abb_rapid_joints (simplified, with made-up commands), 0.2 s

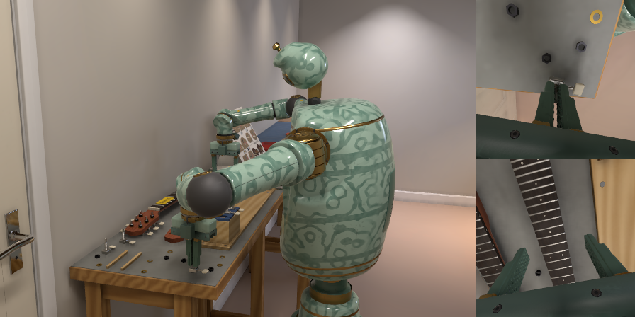R joints 115 71 -119 90 -112 94 -100, 469 -474 102, -1 0 -100, -100 3 1, 76. L joints 88 67 -100 135 102 -96 1, 340 263 47, 1 0 -100, -99 14 -1, 6. Torso joints 323. Base. Camera -90 1447 606, 25 -94 -22, -97 -26 1
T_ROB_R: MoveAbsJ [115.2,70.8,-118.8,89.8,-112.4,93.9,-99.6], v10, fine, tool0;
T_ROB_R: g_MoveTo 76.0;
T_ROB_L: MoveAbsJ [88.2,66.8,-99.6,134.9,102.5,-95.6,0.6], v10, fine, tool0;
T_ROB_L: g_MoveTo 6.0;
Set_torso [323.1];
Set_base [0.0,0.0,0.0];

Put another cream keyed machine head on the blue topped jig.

T_ROB_R: MoveAbsJ [115.1,70.7,-118.8,89.7,-112.3,93.8,-99.7], v10, fine, tool0;
T_ROB_L: MoveAbsJ [90.7,60.8,-98.0,135.0,108.0,-99.7,-9.8], v200, fine, tool0;
T_ROB_L: g_MoveTo 0.0;
Set_base [0.0,0.1,0.0];
